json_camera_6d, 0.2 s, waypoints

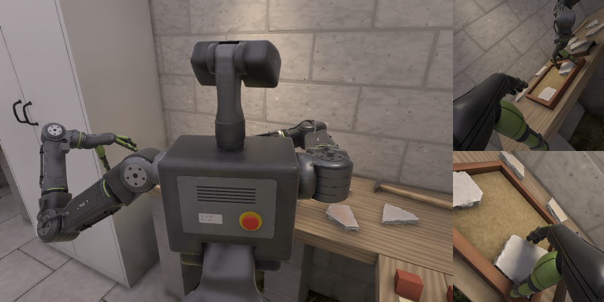R 16 134 1064, 2 91 40, 24 -40 89, 90, tips 16 -4 125, 25 99 125, 7 102 125, -10 43 56, -22 42 51. L -383 28 967, 44 70 56, -77 62 -17, 96, tips 15 12 123, 21 -106 124, 4 -106 125, -13 -107 122, -28 -104 102. Base. Camera 603, -2 -91 -41
{"right": {"position": [0.016, 0.134, 1.064], "rotation": [-0.971, -0.076, 0.228, 0.239, -0.397, 0.886], "gripper": 0.090, "thumb": [0.016, -0.004, 0.125], "index": [0.025, 0.099, 0.125], "middle": [0.007, 0.102, 0.125], "ring": [-0.010, 0.043, 0.056], "little": [-0.022, 0.042, 0.051]}, "left": {"position": [-0.383, 0.028, 0.967], "rotation": [0.466, 0.353, -0.811, -0.769, 0.616, -0.174], "gripper": 0.096, "thumb": [0.015, 0.012, 0.123], "index": [0.021, -0.106, 0.124], "middle": [0.004, -0.106, 0.125], "ring": [-0.013, -0.107, 0.122], "little": [-0.028, -0.104, 0.102]}, "base": [0.000, 0.000, 0.000]}

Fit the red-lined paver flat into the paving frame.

{"right": {"position": [0.016, 0.134, 1.063], "rotation": [-0.970, -0.074, 0.230, 0.240, -0.394, 0.887], "gripper": 0.093, "thumb": [0.016, -0.006, 0.125], "index": [0.025, 0.101, 0.125], "middle": [0.007, 0.103, 0.125], "ring": [-0.010, 0.043, 0.057], "little": [-0.022, 0.041, 0.051]}, "left": {"position": [-0.383, 0.028, 0.967], "rotation": [0.466, 0.353, -0.811, -0.768, 0.616, -0.173], "gripper": 0.096, "thumb": [0.015, 0.012, 0.123], "index": [0.021, -0.106, 0.124], "middle": [0.004, -0.106, 0.125], "ring": [-0.013, -0.107, 0.122], "little": [-0.028, -0.104, 0.102]}, "base": [0.000, 0.000, 0.000]}
